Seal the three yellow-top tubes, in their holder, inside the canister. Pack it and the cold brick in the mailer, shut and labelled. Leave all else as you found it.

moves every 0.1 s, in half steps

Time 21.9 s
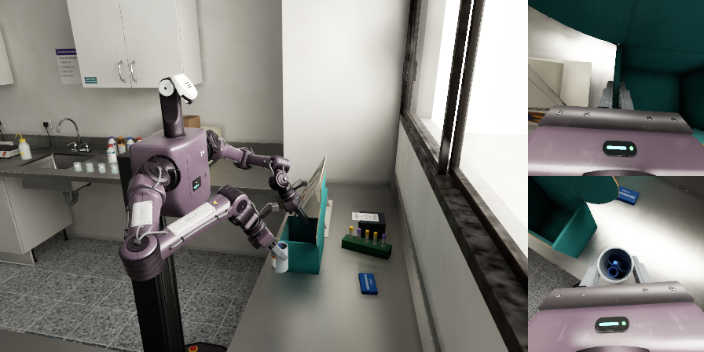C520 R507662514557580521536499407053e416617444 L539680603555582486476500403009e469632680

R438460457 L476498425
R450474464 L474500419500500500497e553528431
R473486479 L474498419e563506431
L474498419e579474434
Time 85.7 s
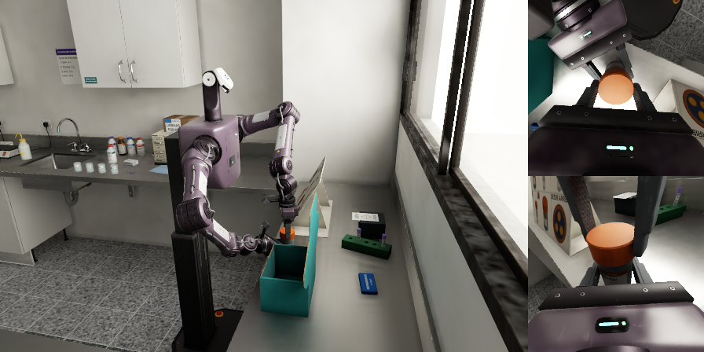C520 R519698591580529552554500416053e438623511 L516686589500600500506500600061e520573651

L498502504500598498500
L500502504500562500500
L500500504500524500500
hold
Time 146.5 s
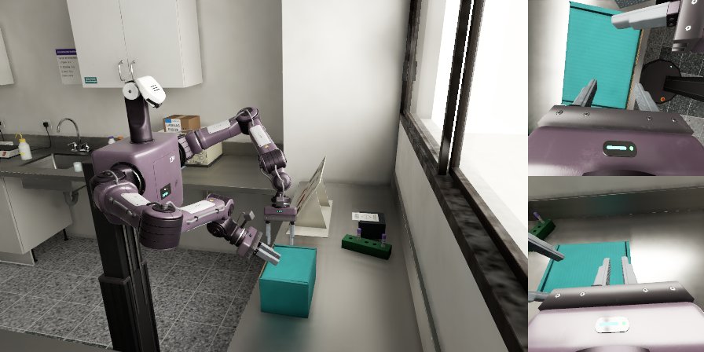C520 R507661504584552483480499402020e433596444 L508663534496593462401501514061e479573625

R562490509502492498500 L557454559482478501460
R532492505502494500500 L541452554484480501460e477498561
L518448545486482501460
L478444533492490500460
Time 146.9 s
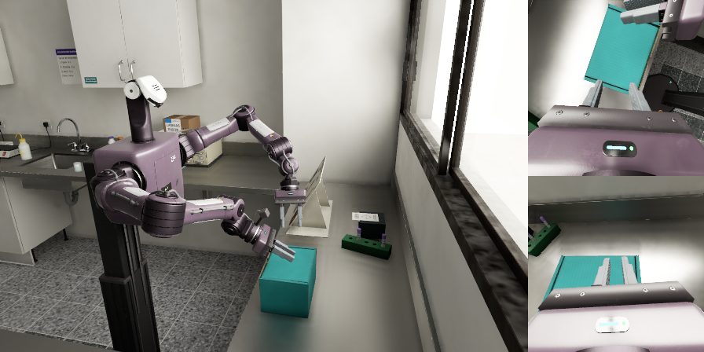C520 R516660505584552487485499401020e434591445 L517653546501587451400501498048e473573641

L445444521
L440450511500500500460
L454464508502500500473
L476480505
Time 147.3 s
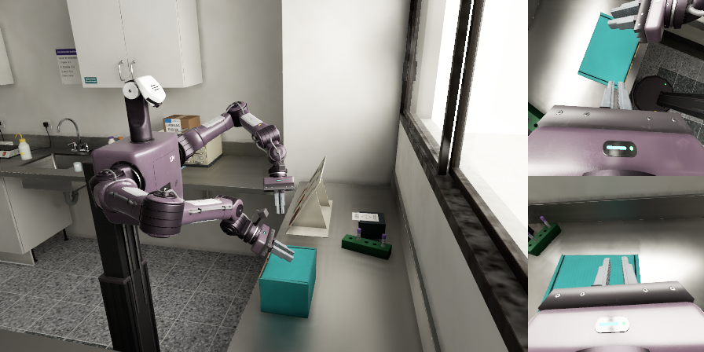C520 R515660505585552487485500401020e434591445 L507643550503586450400501496000e466570649

L492494500
hold
hold
hold
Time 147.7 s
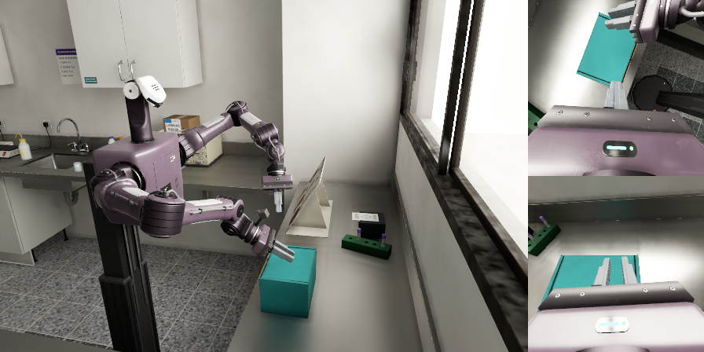C520 R516660505584552487485500401020e434591445 L506642550502587450400501497000e466570650

hold
R496498498 L496498500
R496500498 L496498500
R496500498
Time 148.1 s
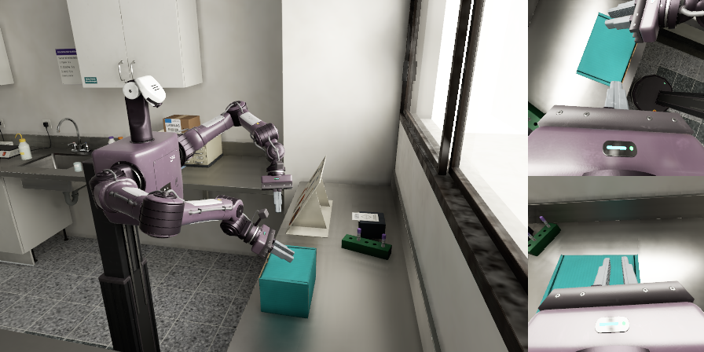C520 R515660505584552487485500401020e434591445 L506642550502587450400501497000e466570650

hold
hold
hold
B502503503
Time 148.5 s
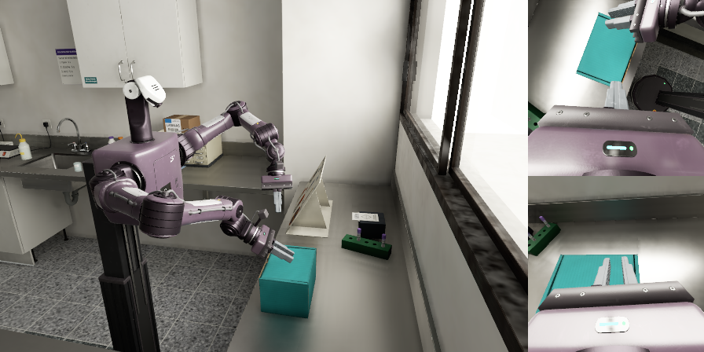C520 R515661505584552487485500401020e433591445 L506642550502587450400501497000e466570650

B506512513
B512525527
L504502510498500502500 B518537540
B522547549
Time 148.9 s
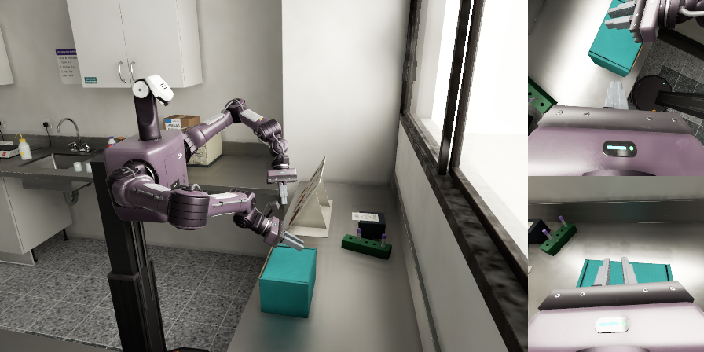C520 R528660527585552495494500400020e449591458 L514642570506587451401500488000e466570664

B524553555
B525555558
B524552556
B522546550
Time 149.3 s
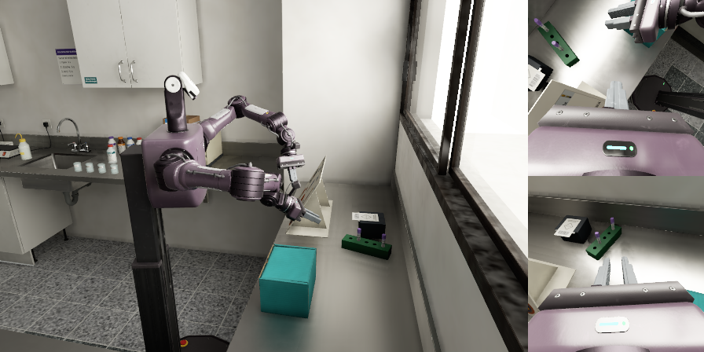C520 R547661576585552509511499401020e480591491 L526642617515586452404500471000e462570698

B518538541
B513527529
B506514515
hold
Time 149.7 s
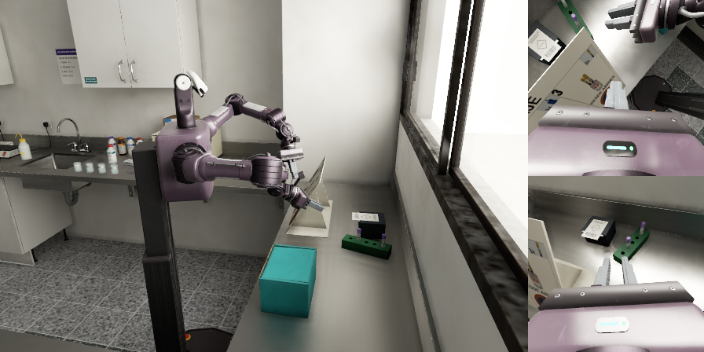C520 R552661598584552515518499402020e494591512 L528642637518586453407500464000e457570716

hold
hold
hold
R501500511
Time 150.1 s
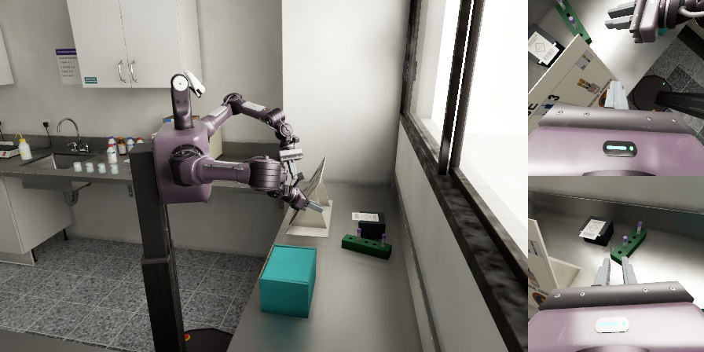C520 R551660595584552516518500402020e494591511 L528642634518587454407500464000e457570716

hold
hold
hold
hold
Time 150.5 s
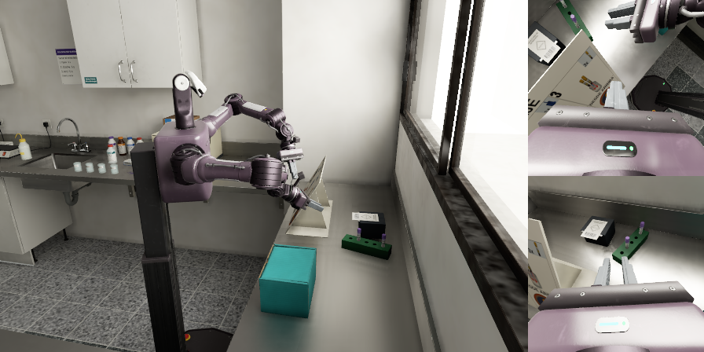C520 R552660596584552515518500402020e495591512 L528642635518586453407500464000e457570716

hold
R508506502511504503506
R520514508523506507500
R527520508529508509500
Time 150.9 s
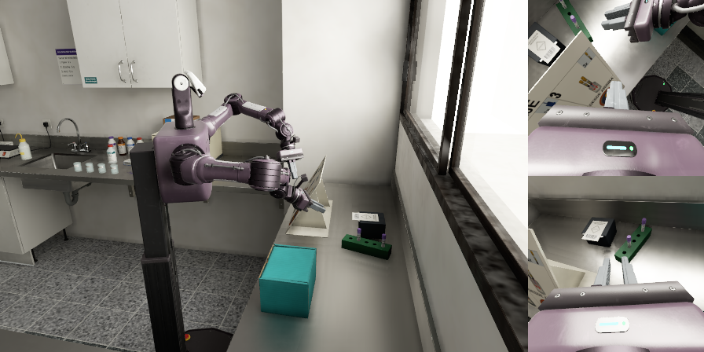C520 R555663597583553519515511402026e494592511 L528642635518587453407500464000e457570716

R529522507533508510500
R529524507535508508500
R529522507535508508500
R527522508535508508500
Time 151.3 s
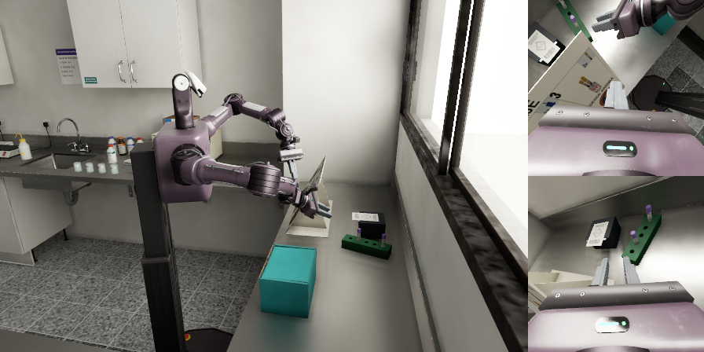C520 R562668599581553527507537407026e493595509 L528642635518587453407500464000e457570716

R529522509535508508500
R528522511535506508500
R529520515535508508500
R528520519535508508500e506526514
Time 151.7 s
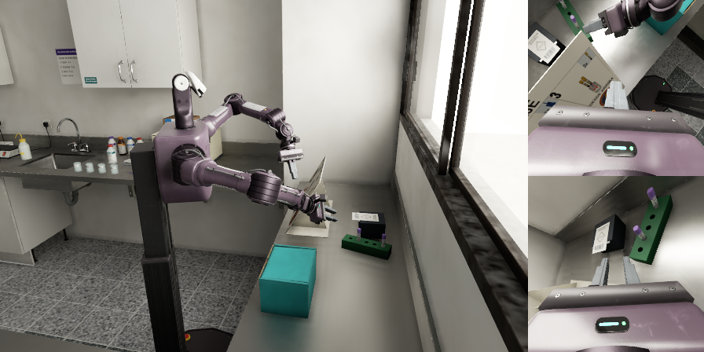C520 R568673601579550535499558418026e493602509 L528642635518587453407500464000e457570716

R525520520535508508500
R524518524535508508500
R524518526536510507500
R522516530536510507500
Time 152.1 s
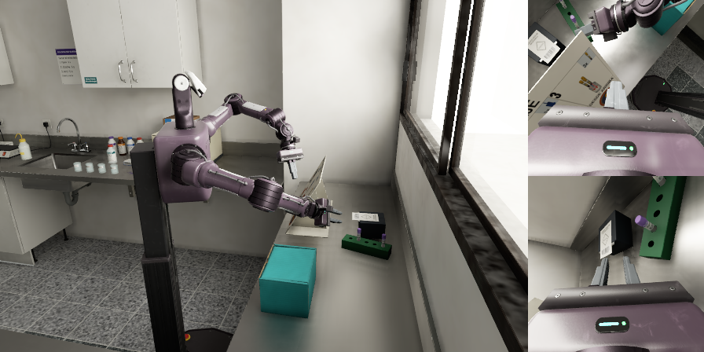C520 R575678608579544543489579440026e494609513 L528642635518587453407500464000e457570716

R521516534535510508500
R523514536535510508500
R522514538533510508500
R521514540533510508500
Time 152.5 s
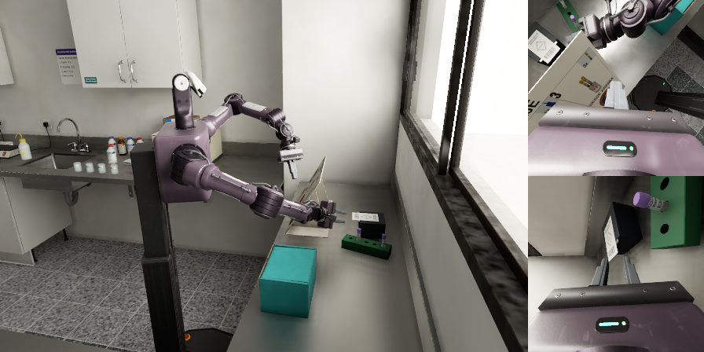C520 R580681616580537548479591463026e495618520 L528642635518587453407500464000e457570716

R520512539534510506500
R515510532530508505500e500532542
R511508524522506504500
R505502512511504503500
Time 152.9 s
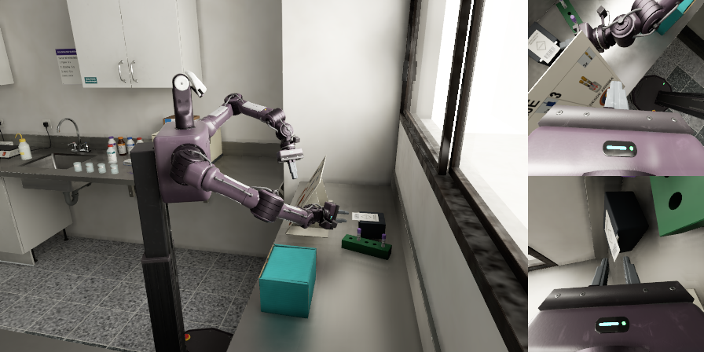C520 R584684623581531550474595483026e495625528 L528642635518587453407500464000e457570716

R499498502
hold
hold
hold
hold
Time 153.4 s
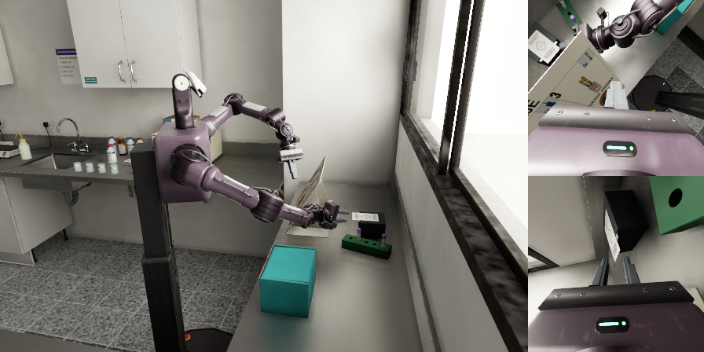C520 R584684623581531550473595484026e495625528 L528642635518586453407500464000e457570716

R500498500
hold
hold
hold
R519506512501498498500
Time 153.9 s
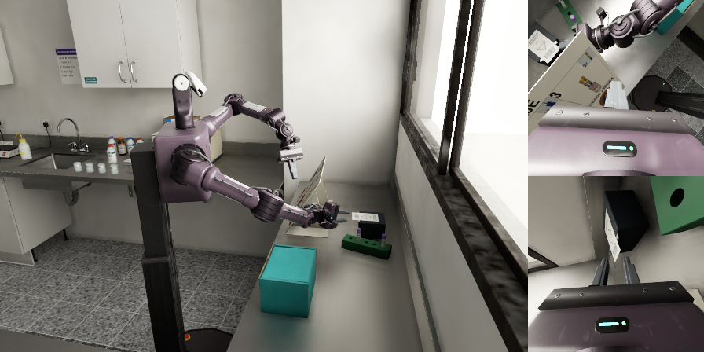C520 R585684623581531550473595484026e495626529 L528642635518587453407500464000e457570716

R541514525502496499500
R540514527
R528508517
R512504508
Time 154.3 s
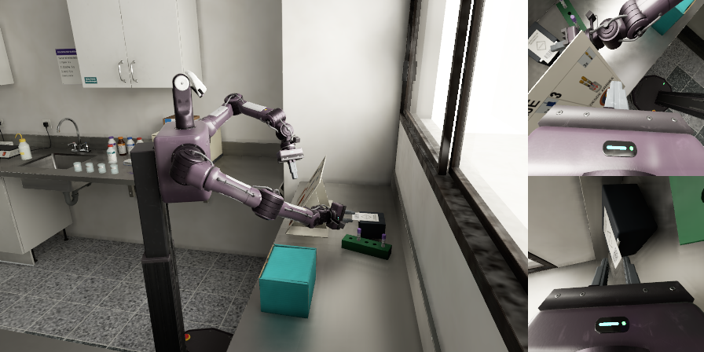C520 R593687628580530552474595484026e495628539 L528642635518587453407500464000e457570716

R500498500
hold
R497496497500500500474
R499498498
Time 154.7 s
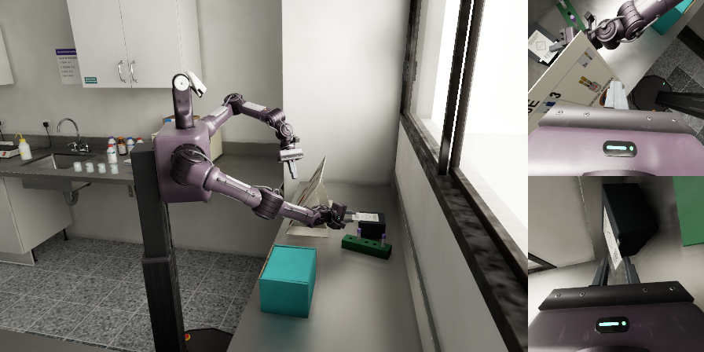C520 R593687628580530551474595484026e495629540 L528642635518587453407500464000e457570716

hold
hold
hold
hold
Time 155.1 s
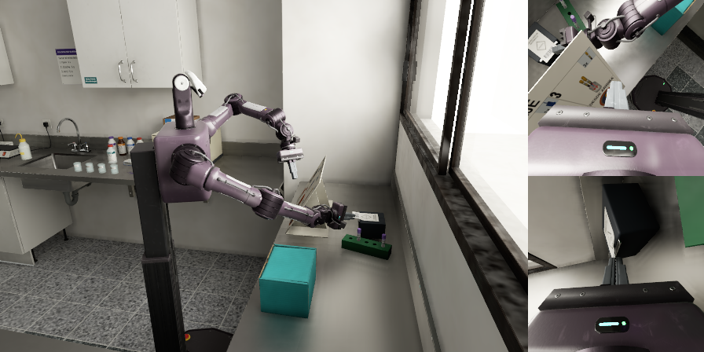C520 R594686629580530552474595484000e495628540 L528642635518586453407500464000e457570716

hold
hold
R499474498
R501446496
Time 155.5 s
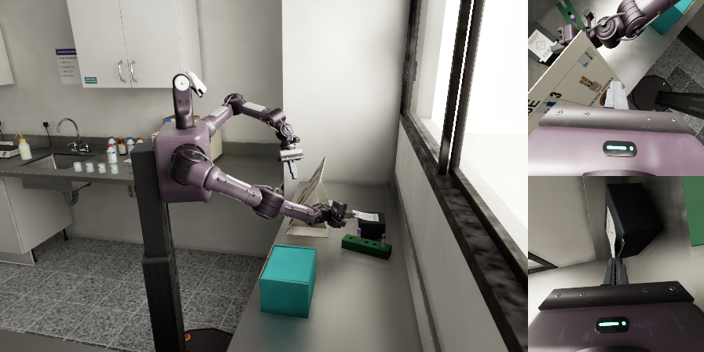C520 R594683629580530552474595484000e496628539 L528642635518586453407500464000e457570716

R504424495
R502424494500498500500e513458479
R496428484500490500500
R485442473500482500500
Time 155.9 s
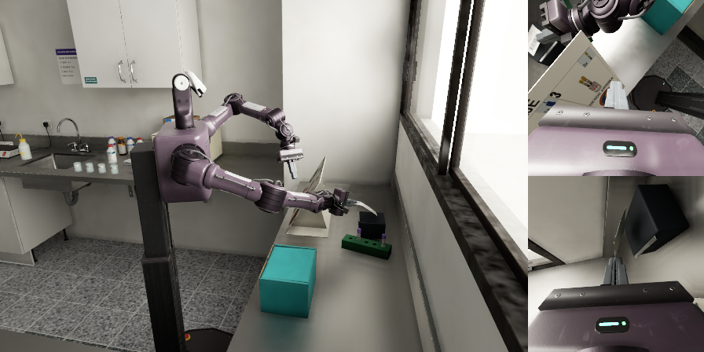C520 R594668626577531555475595482000e498619532 L528642635518586453407500464000e457570716

R471452458500474500500
R459460448500466500500
R453462440500464500500
R453464442500466500500
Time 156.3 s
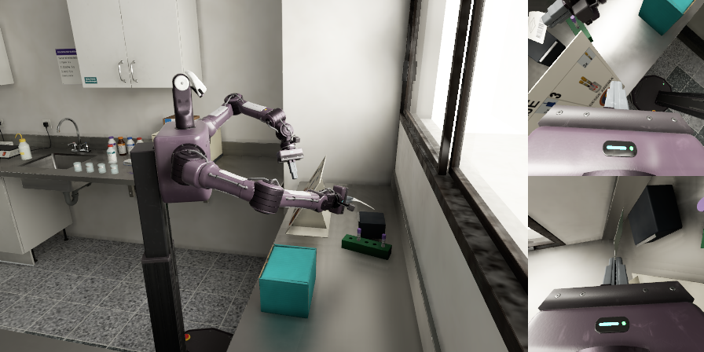C520 R585659615562531572480595477000e494611515 L528642635518587453407500464000e457570716

R458470452501470498500
R467478463500476500500
R481488480500486500500
hold
